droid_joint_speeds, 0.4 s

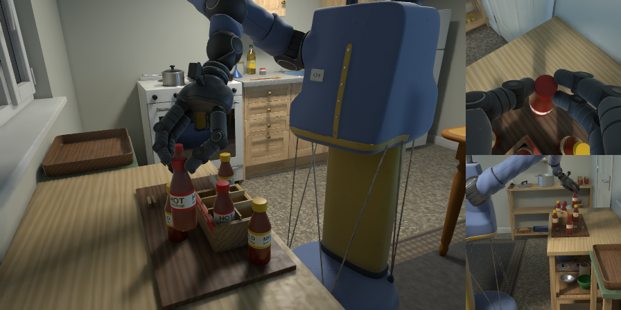R joints 123 12 -117 108 -44 -20 -113, 856 175 243, 65 34 -68, 47 -88 1, 20, tips 0 -21 176, 15 22 177, -15 22 178. Torso joints 587. Base. Camera 1108 639 443, -58 -74 -35, -78 63 -3

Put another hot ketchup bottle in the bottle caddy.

[0.23, 0.17, 0.10, 0.35, -0.16, 0.06, 0.21, 0.96, 0.000, 0.000, 0.000, 0.000, 0.000, 0.000, 0.000, 0.000, 0.000, 0.003, 0.000, 0.000, 0.000]
